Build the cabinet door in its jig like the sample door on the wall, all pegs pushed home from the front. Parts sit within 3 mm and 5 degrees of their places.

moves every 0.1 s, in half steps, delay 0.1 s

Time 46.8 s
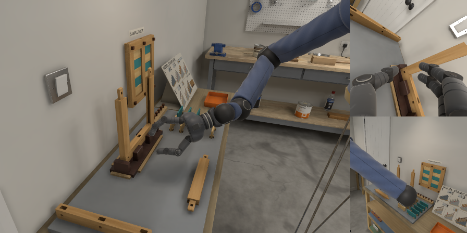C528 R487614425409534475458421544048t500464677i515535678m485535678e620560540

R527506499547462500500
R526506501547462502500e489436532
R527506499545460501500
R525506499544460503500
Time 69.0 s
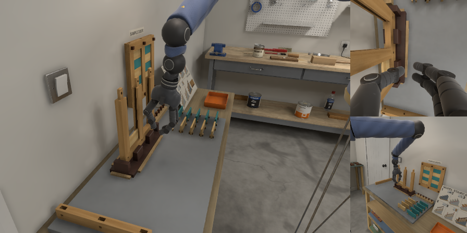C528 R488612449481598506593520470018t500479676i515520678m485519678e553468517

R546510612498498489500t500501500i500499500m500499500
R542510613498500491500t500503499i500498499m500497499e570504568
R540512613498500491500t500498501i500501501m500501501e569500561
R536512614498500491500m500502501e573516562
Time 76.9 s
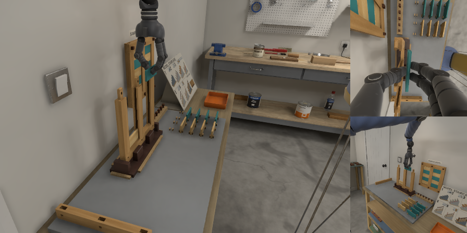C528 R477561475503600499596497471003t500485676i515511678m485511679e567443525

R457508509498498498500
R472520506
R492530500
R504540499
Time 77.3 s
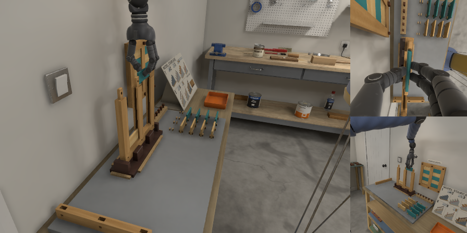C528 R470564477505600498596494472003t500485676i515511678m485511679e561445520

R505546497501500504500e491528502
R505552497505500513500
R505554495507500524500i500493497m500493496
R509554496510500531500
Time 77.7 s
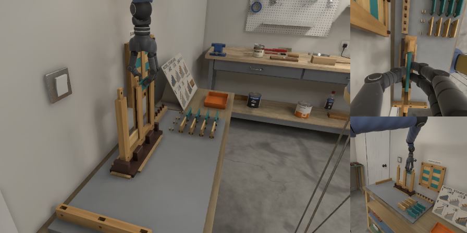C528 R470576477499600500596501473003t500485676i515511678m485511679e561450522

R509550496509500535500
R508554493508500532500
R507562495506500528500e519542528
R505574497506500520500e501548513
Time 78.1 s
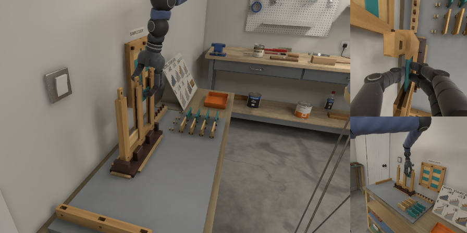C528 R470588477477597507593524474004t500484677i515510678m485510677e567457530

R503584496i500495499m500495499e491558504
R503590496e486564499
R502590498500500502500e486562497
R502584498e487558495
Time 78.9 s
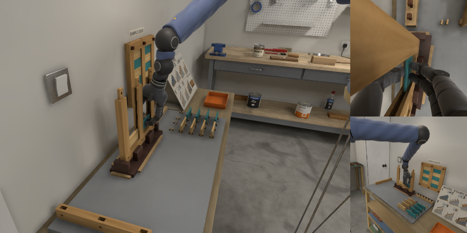C528 R471621477471595509592530474006t500483677i515511678m485511678e563477529

Rt500497500i500503500m500504500
Rt500496499i500505500m500505500
Rt500494499i500509500m500509500
Rt500497499
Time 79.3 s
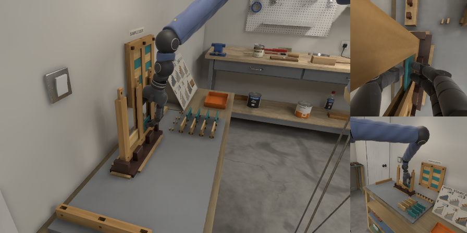C528 R471622477471595509592531474014t500479677i515515678m485515678e563478529

R500498498t500499500
R500492498t500501500
R503484496
R503468496
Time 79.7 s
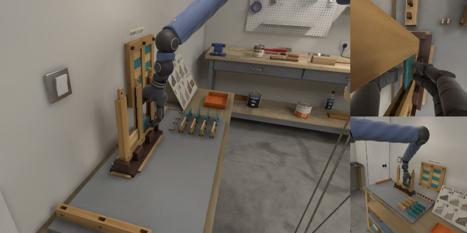C528 R470621477470595509592531474022t500477676i515521678m485521678e563478530

R507452497
R520446492
R540454486e519470514
R563470481499500496500
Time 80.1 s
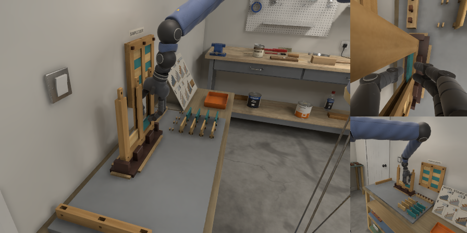C528 R474612476470595509591531474022t500477676i515521678m485521678e565473532

R583486476496500489500
R589502492495500483500t500501500i500499500
R581512521496500481500t500504499i500497499m500498499
R567518553495500483500t500501500i500499500m500500501e555534548
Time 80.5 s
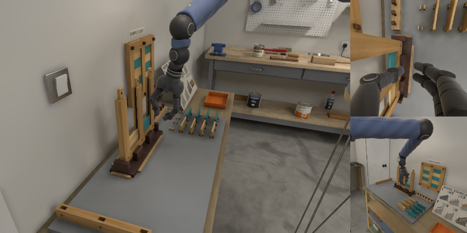C528 R491610474478597506594523473021t500477676i515521678m485521678e571470536

R552522582497502487500t500503499i500497499m500498500e566544555
R549526600496502489500t500500501i500500501m500501500e565528548
R544524603498500489500t500503499i500498499m500498499
R542520601498500489500t500500501i500500501m500499500
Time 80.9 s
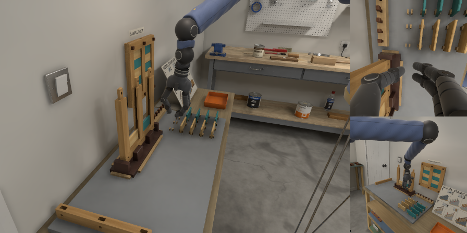C528 R503616492487599503595513472018t500480676i515519678m485520678e584475546

R540520600498500491500t500503499i500497499m500496500e569538541
R544522601498500491500t500500501i500500501m500501500e569542539
R546524604498500491500t500499500m500500501e555526528
R542520603500500492500
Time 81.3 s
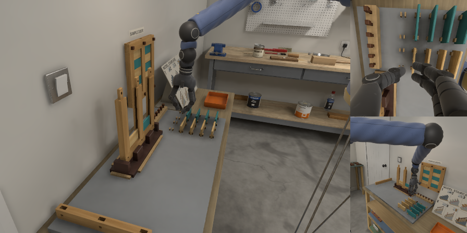C528 R512621515494600501596506472015t500481676i515518678m485519677e599481555

R544522601500500490500
R540522592500502492500
R533528578499502494500
R525528556499500494500e502512502
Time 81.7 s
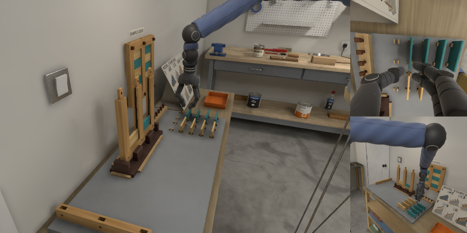C528 R521627536501600499596499472017t500480676i515519678m485519678e609483560

R514522530
R505512507
hold
hold
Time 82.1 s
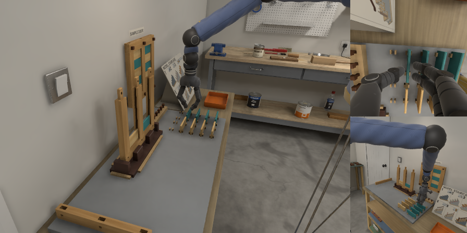C528 R523632542503600499596496472017t500480676i515519678m485519678e610485560

hold
hold
hold
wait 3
R500504498
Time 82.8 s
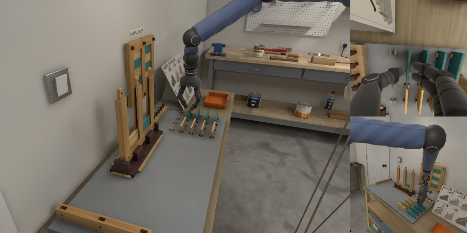C528 R523632542503600499596497472017t500480676i515519678m485519678e610485560

R500514498
R501524496
R501530496t500503501i500495500m500495500
R503530496t500504501i500494500m500494500
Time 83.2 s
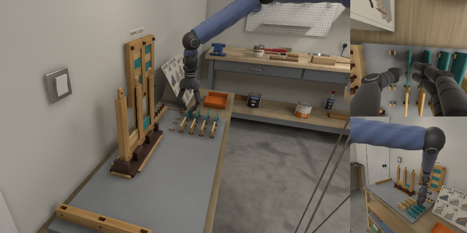C528 R523636542503600499596497472016t500480676i515519678m485519678e608487559

R502522498t500505500i500494499m500494499
R500510498t500506500i500494500m500494500
Rt500506500i500494500m500494500
R503496496t500501499i500499499m500499499
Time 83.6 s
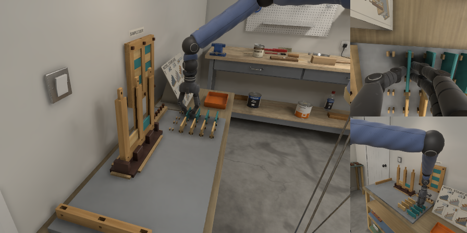C528 R523641542503600499596497472005t500485677i515513679m485513679e607490559

Rt500504498i500497498m500497498
Rt500507496i500495497m500495497
Rt500508496i500494497m500494497
R500490498t500508497i500493498
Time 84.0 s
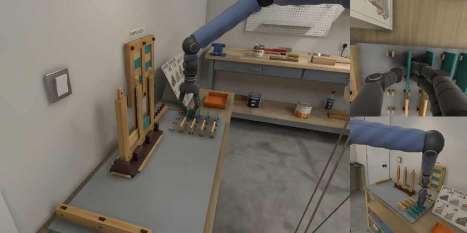C528 R523641542503600499596497472004t500486677i515512678m485512678e607490559

R500476498m500494498
R499456494
R496434489e505470503
R489418473
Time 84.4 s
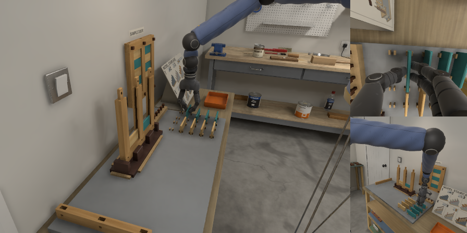C528 R523635542503600499596497472004t500486677i515512678m485512678e609488559

R480410451
R472410431
R464412419e461462482
R459414414e450462475
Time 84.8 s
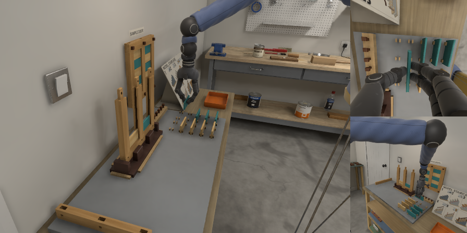C528 R518616531502600499596498472004t500486677i515512678m485512678e608480559

R458416409e448462473
R460418408
R458418407
R458424407
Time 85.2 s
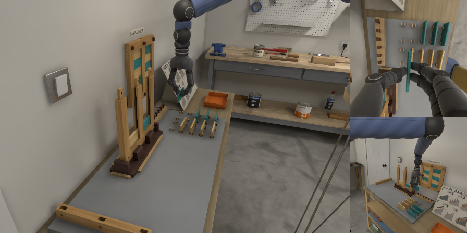C528 R509598512503600500596497472004t500486677i515512678m485512678e598470554

R456426405
R457430403e436464454
R455434401e429440440
R456436399e431438437
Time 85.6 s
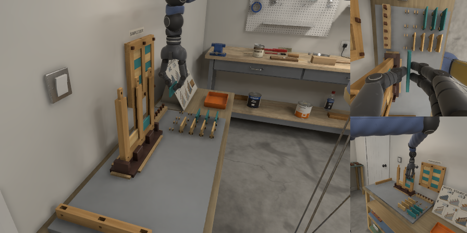C528 R499583492503600500596497472004t500486677i515512678m485512678e585463545

R454440396e435460439
R454444396e437474440
R452448396e434476433
R453454392e434452417
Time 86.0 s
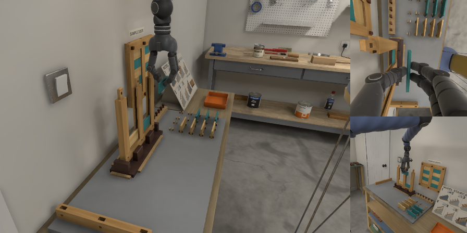C528 R488571470503600500596497472003t500486677i515512678m485512678e571451532

R452460390e434456413
R448462399e441474420
R445470419e447492430
R450476447498500500500e458498444
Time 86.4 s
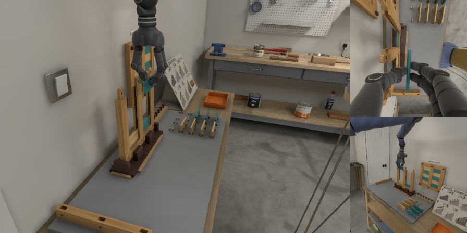C528 R478564450503600500596497472003t500486677i515512678m485512678e557443513

R463484474
R477492491
R493496496
hold
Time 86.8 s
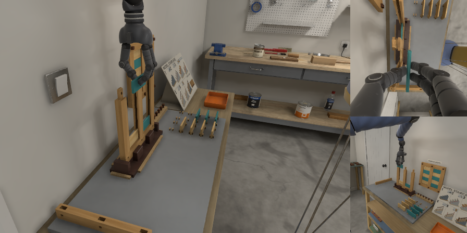C528 R469561443504600499596496472003t500486677i515512678m485512678e551442505

R503496496
hold
R494498499
R481500504502502500500
